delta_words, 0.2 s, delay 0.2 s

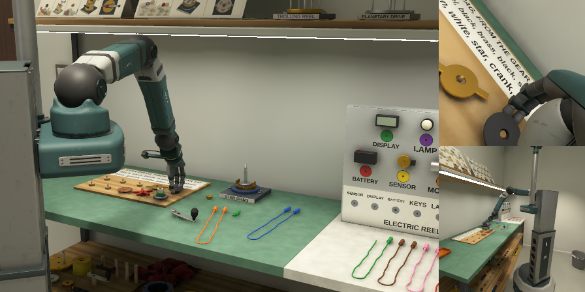R -156 610 1916, 1 100 2, 27 -2 96, 48, tips 15 12 125, 24 75 126, 6 76 125. Base. Camera 1462, 0 23 97, 100 0 0

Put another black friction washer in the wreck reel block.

R right 32 up 44 cw 3 close 15t500507499i499496499m500496499 B500500500
